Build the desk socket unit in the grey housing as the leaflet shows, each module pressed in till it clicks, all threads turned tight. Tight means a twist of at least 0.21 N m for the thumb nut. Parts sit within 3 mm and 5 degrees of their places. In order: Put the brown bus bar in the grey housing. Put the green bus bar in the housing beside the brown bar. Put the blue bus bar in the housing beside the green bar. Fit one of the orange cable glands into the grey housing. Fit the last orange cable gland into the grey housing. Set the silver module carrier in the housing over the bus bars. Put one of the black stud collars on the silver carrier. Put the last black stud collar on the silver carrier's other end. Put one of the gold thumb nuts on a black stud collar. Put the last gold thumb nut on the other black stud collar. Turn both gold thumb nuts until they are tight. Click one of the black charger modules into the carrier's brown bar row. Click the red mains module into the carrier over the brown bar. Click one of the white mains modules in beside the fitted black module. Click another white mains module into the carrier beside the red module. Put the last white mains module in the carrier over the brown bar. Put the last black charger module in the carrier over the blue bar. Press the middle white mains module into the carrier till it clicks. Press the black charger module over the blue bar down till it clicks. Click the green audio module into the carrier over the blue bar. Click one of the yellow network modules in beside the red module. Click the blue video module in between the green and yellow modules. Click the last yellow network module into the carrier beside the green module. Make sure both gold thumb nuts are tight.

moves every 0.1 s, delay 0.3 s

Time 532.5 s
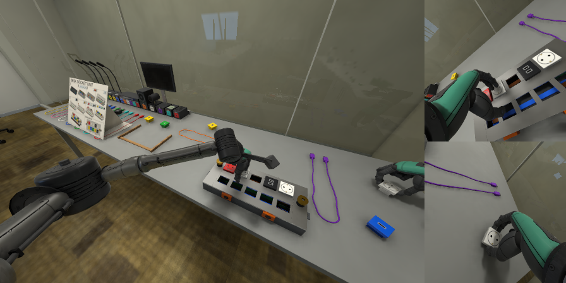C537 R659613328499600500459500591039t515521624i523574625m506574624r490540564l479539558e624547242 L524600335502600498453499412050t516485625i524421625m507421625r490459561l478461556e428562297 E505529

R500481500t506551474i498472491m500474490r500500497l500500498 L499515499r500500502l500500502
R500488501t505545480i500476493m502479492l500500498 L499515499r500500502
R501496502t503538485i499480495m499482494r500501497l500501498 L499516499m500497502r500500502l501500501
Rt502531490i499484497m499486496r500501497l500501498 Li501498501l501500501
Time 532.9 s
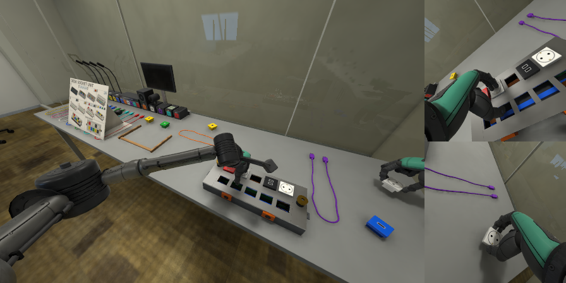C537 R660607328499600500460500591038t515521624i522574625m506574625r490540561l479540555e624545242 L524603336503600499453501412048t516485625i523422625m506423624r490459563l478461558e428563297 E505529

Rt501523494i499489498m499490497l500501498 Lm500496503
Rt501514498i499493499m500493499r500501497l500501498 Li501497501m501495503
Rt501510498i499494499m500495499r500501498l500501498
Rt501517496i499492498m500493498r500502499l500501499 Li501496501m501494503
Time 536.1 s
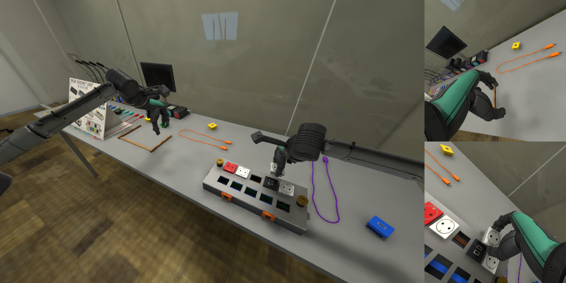C537 R552594335500600500539500592040t514520624i523574626m507575626r490543556l478541551e615544260 L446573374500600498489498401055t515488625i524418625m506418625r490460566l479461560e395546283 E505529

R495512499
R499503499
L500500499
hold
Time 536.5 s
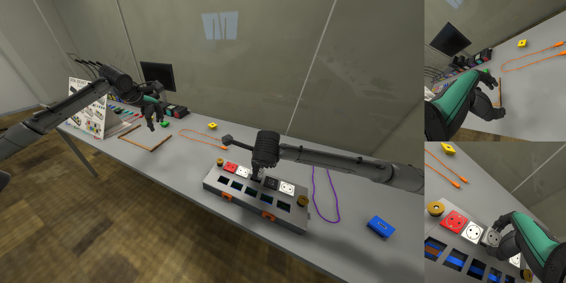C537 R538600335501600500549500587040t516520624i523575626m506575625r490543556l478542551e603548274 L442572376499600498491498400055t515488625i524418625m506418625r490460566l479461560e395545283 E505529

Rt500523494
hold
R500499498
hold
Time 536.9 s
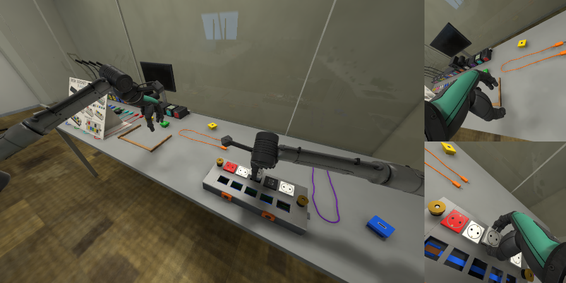C537 R538600335500600500549500587040t516520624i523575626m506575625r490543556l478542551e602549274 L442572376499600498491498400055t515488625i524418625m506418625r490460566l479461560e395545283 E505529

R500499499
hold
hold
R501500499500501499500
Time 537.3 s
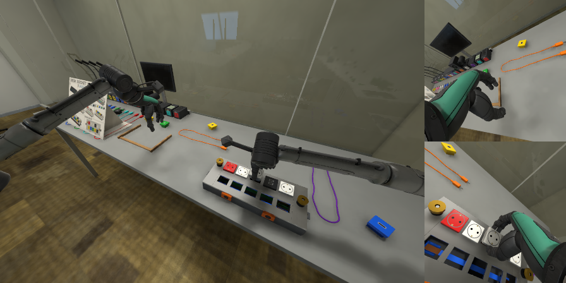C537 R538600335500600500549500587040t515520624i523575626m506575625r490543556l478542551e602549274 L442572376499600498491498400055t515488625i524418625m506418625r490460566l479461560e395545283 E505529

R502502498499501498500
R501505498
R500508499500500499500
R500509500
R500509500
hold
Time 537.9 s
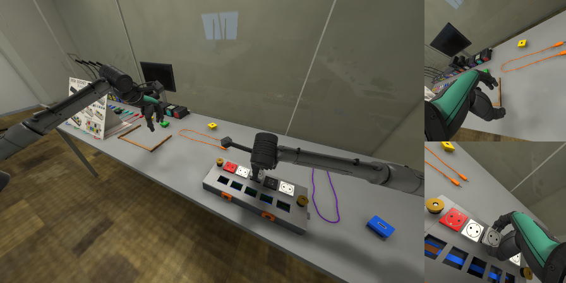C537 R539601334502600499550500587040t515520624i523575626m506575625r490543556l478542551e602549274 L442572376499600498491498400055t515488625i524418625m506418625r490460566l479461560e395545283 E505529

hold
hold
R500501499t500518496i499491498m500491497
Rt500506499i500497499m500497499
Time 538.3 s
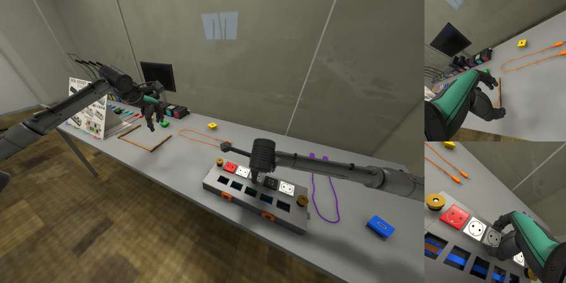C537 R538604334503600500550499587040t515520624i523575626m506575625r490543556l478542551e602550274 L442572376499600498491498400055t515488625i524418625m506418625r490460566l479461560e395545283 E505529

Rt500499500i500501500m500501500
Rt500499500i500501500m500501500
Rt500499500i500502500m500502500
Rt500498500i500502500m500502500
R500499500t500497500i500504500m500503500
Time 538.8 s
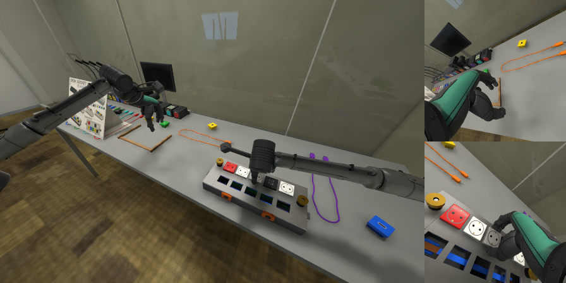C537 R538605334503600500550499587042t515519624i523575625m506576625r490543556l478542551e602551274 L442572376499600498491498400055t515488625i524418625m506418625r490460566l479461560e395545283 E505529

R501497500t500497500i500503500r500500501
R501489500i500501500m500501500r500499502l500499501
R499483498r500498506l500499504
R492486487500500504500m500499500r500499504l501497506
